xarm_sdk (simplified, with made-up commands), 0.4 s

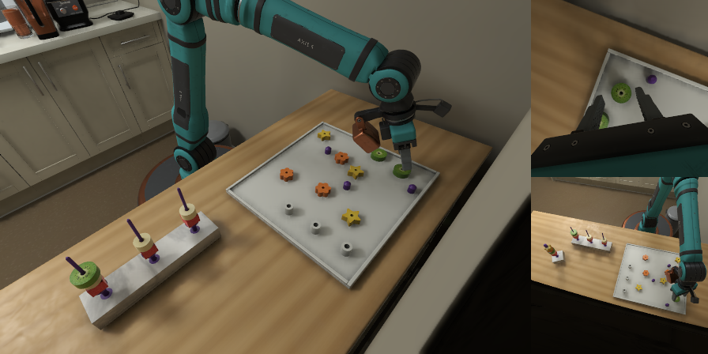R 760 289 62, 26 22 -94, 64 -77 0, 55. Camera 974 -306 540, -58 42 -70, 63 77 -6
arm.set_servo_cartesian([760.1, 289.4, 62.3, -180.0, -20.0, 40.0])
arm.set_gripper_position(427)

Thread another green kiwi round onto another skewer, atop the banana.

arm.set_servo_cartesian([760.8, 288.5, 47.9, -180.0, -20.0, 40.0])
